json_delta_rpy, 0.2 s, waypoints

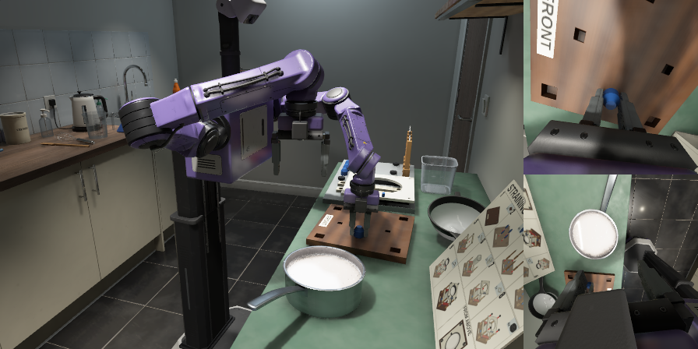R 409 -345 304, 0 0 -100, -96 -29 0, 94. L 502 -82 46, 0 0 -100, 99 16 0, 28. Base. Camera 684 -1131 578, -40 86 -32, 91 42 -2

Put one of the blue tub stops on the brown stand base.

{"right": {"position": {"x": 1.2, "y": -0.6, "z": -0.6}, "rotation": {"roll": 0.0, "pitch": 0.1, "yaw": 0.0}}, "left": {"position": {"x": 0.9, "y": -0.7, "z": -9.1}, "rotation": {"roll": -0.1, "pitch": -0.1, "yaw": 0.0}, "grip": 0.19}, "base": {"forward": -0.1, "left": 0.0, "turn_left": 0.0}}
